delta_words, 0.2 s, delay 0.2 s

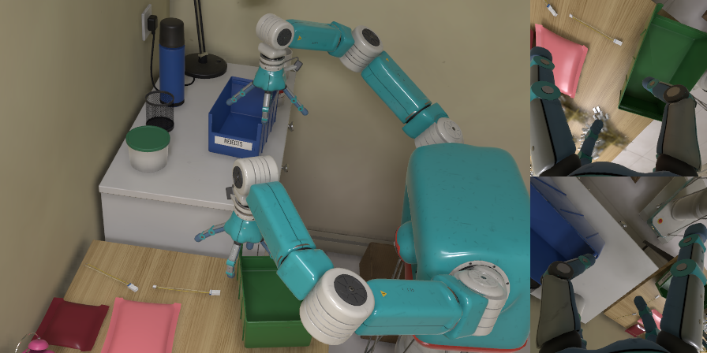R 74 778 1327, 0 100 0, -11 0 -99, 79, tips 0 -49 123, 96 0 109, 0 43 123, -96 0 109. L 27 874 892, -6 100 -2, 37 4 93, 80, tips 0 50 124, 96 0 108, 0 -43 124, -96 0 108. Camera 1068, 5 59 80, 100 -9 0

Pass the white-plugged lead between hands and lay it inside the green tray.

R down 1 close 31t500516500i500500500m500480500r500500500 L left 39 down 54 away 33 tipnear 2 cw 16 tipleft 4 close 30t500486500i500500501m500520500r500500501
